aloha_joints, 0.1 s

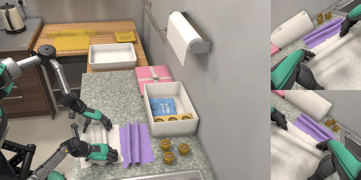R joints 106 46 -115 112 48 -48 84, 534 -84 13, 2 18 -98, 99 10 4, 96, tips 16 -23 119, 21 106 124, 4 108 124, -13 109 121, -28 106 101. L joints 97 47 -105 117 43 -59 89, 510 79 12, 3 -17 -99, -100 0 -3, 96, tips 15 21 120, 21 -108 123, 4 -119 123, -13 -109 121, -27 -103 103. Torso joints 233. Base. Camera 606 -669 890, 11 76 -64, 99 -14 0
[1.698, 0.827, -1.839, 2.044, 0.752, -1.038, 1.559, 1.00, 0.015, 0.021, 0.120, 0.021, -0.108, 0.123, 0.004, -0.119, 0.123, -0.013, -0.109, 0.121, -0.027, -0.103, 0.103, 1.849, 0.802, -2.003, 1.956, 0.843, -0.833, 1.465, 1.00, 0.016, -0.023, 0.119, 0.021, 0.106, 0.124, 0.004, 0.108, 0.124, -0.013, 0.109, 0.121, -0.028, 0.106, 0.101, 0.233, 0.000, 0.000, 0.000]

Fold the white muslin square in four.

[1.698, 0.830, -1.841, 2.044, 0.763, -1.032, 1.547, 1.00, 0.015, 0.016, 0.121, 0.021, -0.108, 0.124, 0.004, -0.110, 0.124, -0.013, -0.109, 0.121, -0.028, -0.106, 0.101, 1.845, 0.806, -2.001, 1.970, 0.836, -0.849, 1.483, 1.00, 0.015, -0.015, 0.121, 0.021, 0.108, 0.124, 0.004, 0.110, 0.124, -0.013, 0.109, 0.121, -0.028, 0.105, 0.101, 0.233, 0.000, 0.000, 0.000]
